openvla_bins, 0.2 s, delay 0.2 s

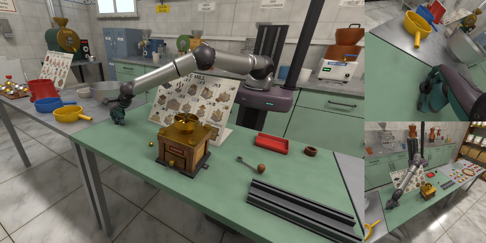R -342 12 891, -4 89 44, -75 -32 58, 21, tips 17 22 107, 17 71 108, 6 44 74, -10 40 66, -21 39 60. Base. Camera 419, 4 -89 -45

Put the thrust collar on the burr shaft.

128 128 128 128 128 128 49 128 128 127 128 129 127 128 127 127 128 128 127 128 128 128 128 128 128
